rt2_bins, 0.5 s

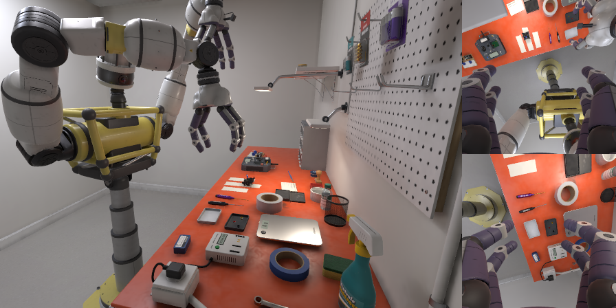R 690 -37 1147, 11 11 -99, 99 1 11, 120, tips 29 -73 234, 29 73 235, -29 73 235, -29 -72 234. L 535 200 1499, 0 0 -100, -7 -100 0, 202, tips 29 117 235, 29 -117 234, -29 -117 234, -29 117 234. Camera 1146 -841 1333, -44 87 -24, 89 45 0

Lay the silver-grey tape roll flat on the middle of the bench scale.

0 186 169 68 146 132 23 103 128 128 128 128 128 128 128 128 128 128 128 128 128 128 128 128 128 128 0 128 128 128 128 128 128 128 128 128 128 128 128
